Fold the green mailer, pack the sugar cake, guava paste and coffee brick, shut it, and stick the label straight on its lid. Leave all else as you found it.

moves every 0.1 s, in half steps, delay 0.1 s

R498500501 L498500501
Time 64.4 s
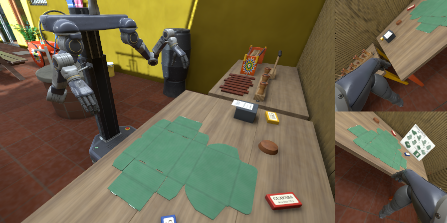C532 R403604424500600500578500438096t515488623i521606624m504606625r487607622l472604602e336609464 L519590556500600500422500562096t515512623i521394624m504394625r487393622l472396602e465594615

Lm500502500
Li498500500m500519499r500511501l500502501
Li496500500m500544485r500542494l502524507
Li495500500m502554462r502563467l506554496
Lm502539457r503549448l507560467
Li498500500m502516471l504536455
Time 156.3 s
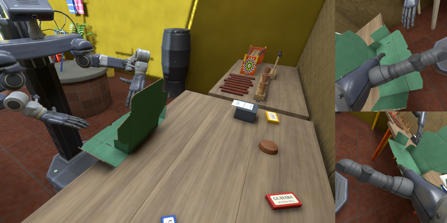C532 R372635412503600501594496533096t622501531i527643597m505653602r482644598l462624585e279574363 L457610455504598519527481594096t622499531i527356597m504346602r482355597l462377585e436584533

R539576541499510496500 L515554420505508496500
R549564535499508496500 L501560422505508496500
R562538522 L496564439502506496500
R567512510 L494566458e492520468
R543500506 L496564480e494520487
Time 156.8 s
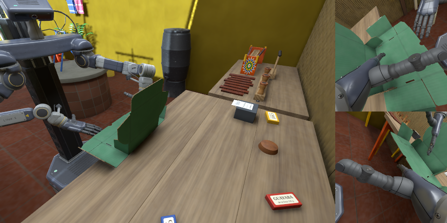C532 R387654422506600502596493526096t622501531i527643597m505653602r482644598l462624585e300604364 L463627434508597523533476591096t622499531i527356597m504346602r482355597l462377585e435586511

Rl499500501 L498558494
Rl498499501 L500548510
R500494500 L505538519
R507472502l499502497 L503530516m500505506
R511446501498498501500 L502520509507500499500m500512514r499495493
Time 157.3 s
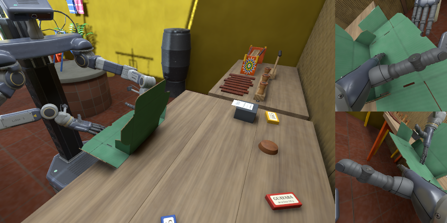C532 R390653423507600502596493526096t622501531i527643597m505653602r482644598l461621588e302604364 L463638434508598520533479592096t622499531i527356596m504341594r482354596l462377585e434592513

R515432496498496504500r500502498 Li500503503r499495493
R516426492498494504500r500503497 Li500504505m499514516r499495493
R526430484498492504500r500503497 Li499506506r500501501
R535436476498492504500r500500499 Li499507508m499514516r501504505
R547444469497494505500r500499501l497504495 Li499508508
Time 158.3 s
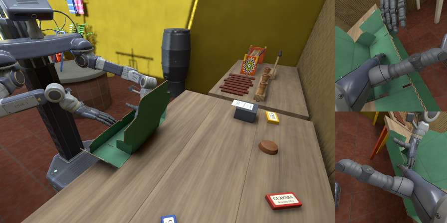C532 R409626410492600497592509539096t622501531i527643597m505653602r485642601l457623584e327583358 L464639434507598516533482593096t622499531i526359599m503343597r482353596l462377585e434593514

R528506477497494505500r493505494l505500501 L498518510i504499499m507513514r500499498
Rr490505494 Li503497497m506512513r500501501
Rr490503496l503499502 Li502497496
R500500497r492501498 Li499495493m504514515
R502502496r497499501 Li497495493r500495493
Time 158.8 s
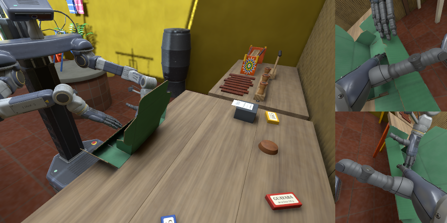C532 R414627407488599495589513543096t622501531i527643597m505653602r479647595l461624584e330581359 L464639434507598517532482593096t622499531i529356596m505342596r482354597l462377585e434593514

R508504491498500504500r501497504 Li496495493m503514515
R515506487496498508500r504497504 Li499499499m502514515r500495493
R518508488495496509500r505498502 Li500502502r500499499
R515512487495496509500r505500499 Li501504505r500502503
R514514489496496511500r502500499 Li500504505r500504505
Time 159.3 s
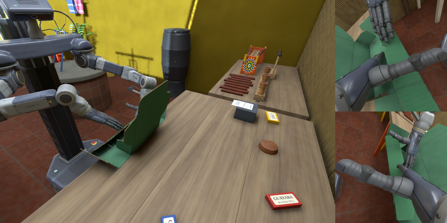C532 R416628404485599492588517545096t622501531i527643597m505653602r484646596l462623585e334580359 L464639434507598517532482593096t622499531i526353592m504342596r482350590l462377585e434593514

R515516490496496511500m499500500r497498502 Lm504514515r500503504
R513514494496498511500m496500501r492496505 Lm505514515r500503503
R509514498m491499501r487494506 Lm507513515
Rm488500500r487494507 Li501501501m508513514
Rm488500499r487494506 Li501502502m509514515
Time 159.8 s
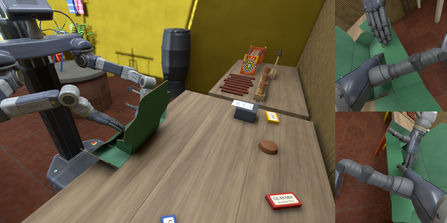C532 R419628402485598490586518548096t622501531i527643597m506653603r486645597l462623585e336580360 L463639434507598517532482593096t622499531i526356596m503342596r482355597l462377585e434593514

Rm490501497r487495505 Lm510515515r500501502
Rm495505492r487496503 Li501503502
Rm501506492r488498500 Li500502502r500502502
Rm507506492r489503494 Lr500502502
Rm513505492r490504493 Li498500501m508513514r500501501
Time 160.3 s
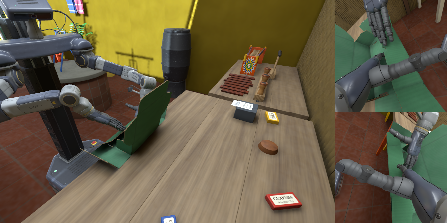C532 R419628403485598490585518550096t622501531i527643597m499656599r481643600l462623585e337580360 L464639434507598517532482593096t622499531i528358597m505343597r483355598l462377585e434593514

Rm507503496r490504493 Li498499500
Rm500501499r491504493 Li497499500m508512513r499501500
Rm496498502r491504493 Li498499499m507513514r499500499
Rm497497504 Li499499498
Rm498496504r489504493 Li501495493m506513514
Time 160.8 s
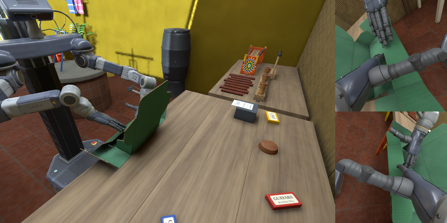C532 R418629403484598489585519549096t622501531i527643597m506656598r483646597l462623585e337580360 L464639434507598517532481593096t622499531i525356597m505342596r482355597l462377585e434593514

Rr488504493 Li502495493m506514515
Rr487504493 Li503495493r500500501
Rm498499502r494503494 Li501500500m505514515
Rm493498504r506499502 Li500503504r501501503
Rm488496505r509498504 Li499504505
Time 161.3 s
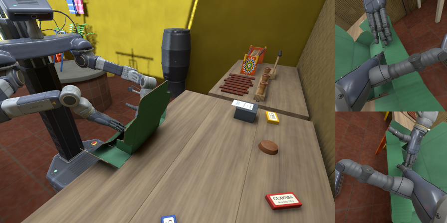C532 R419629402484598490586519548096t622501531i527643597m509654600r471649590l462623585e337580360 L464639434507598517532482593096t622499531i528351590m505342596r482355597l462377585e434593514

Rm485495505r508499503 Li499504504m504514515r502502503
Rr505502497 Li499502502r501497496
Rm485498500r508505492 Li500501501r501495493
Rm485501496r511505492 Lm504514515r500495493
Rm485502494r511505492 Lr499500500
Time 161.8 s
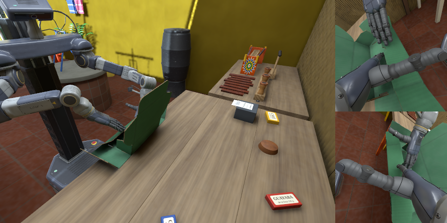C532 R419629403484598490585519549096t622501531i527643597m506653602r481648594l462623585e337580361 L464639434507598517532482593096t622499531i527356596m504342596r483353595l462377585e434593514

Rm485500497r506505492 Lr499504504
Rm486499500r496501499 Lm505514515r500504505
Rm487496505r493497505 Lm506514515
Rm487494507r493495508 Lr500501501
Rm488494507r496496506 Lm507514515r500501501
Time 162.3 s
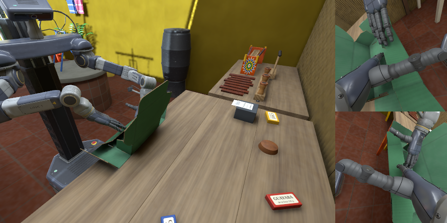C532 R418629403483598490585519550096t622501531i527643597m504655600r486651590l462623585e337580361 L464639434507598517532482593096t622499531i527356596m504342596r482354596l462377585e434593514

Rm489493507r496497504
Rm490493506r495498502 Lm507514515r500501501
Rm492497502r494500498 Lm507514515r500501502
Rm493502497r493503494 Lr500502503
Rm494502496r493504493 Lm508514515
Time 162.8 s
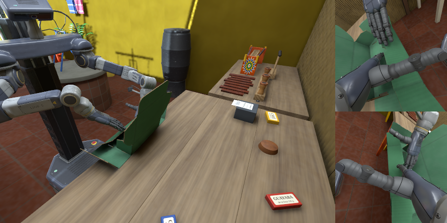C532 R419628403484598490585519550096t622501531i527643597m503652603r482647595l462623585e337580361 L464639434507598517532482593096t622499531i527356596m504342596r482355597l462377585e434593514

Rm495504493r497504493 Li500500501
Rm494505492r503505493 Lr499502502
Rm492505492r505501500 Lm507514515
Rm491505492r504498504 Li500500499m506514515r498501500
Rm489505492r503495507 Li500497495r498500499
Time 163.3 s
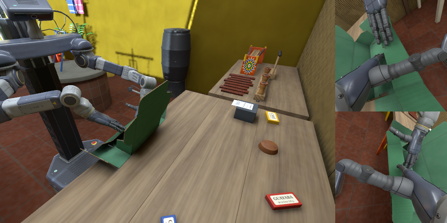C532 R419629402483598490585520549096t622501531i527643597m506656599r480652588l462623585e337580361 L464639434507598517532482593096t622499531i527356597m505342596r483355598l462377585e434593514

Rm488505492r503494508 Li500496493m505514515
Rm487504492r504497504 Li500500499r500500499
Rm489502494r505501499 Li500503504r501500500
Rm491501496r506504494 Lm504514515r502500501
Rm493501497r506505492 Lr501500501
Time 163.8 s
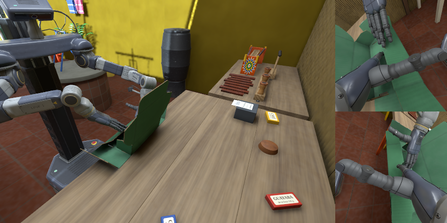C532 R419629402483598490585520548096t622501531i527643597m502660593r481648593l462623585e337580361 L464639434507598517532482593096t622499531i527355594m505342596r481355596l462377585e434593514

Rm494501498r505505492
Rm496500499r503504493 Lm504514515r500501501
Rm497499502r498501498 Li500500501m503514515r501501502
Rm499493510r496496507
Rm499487517r496495508 Lr501502502
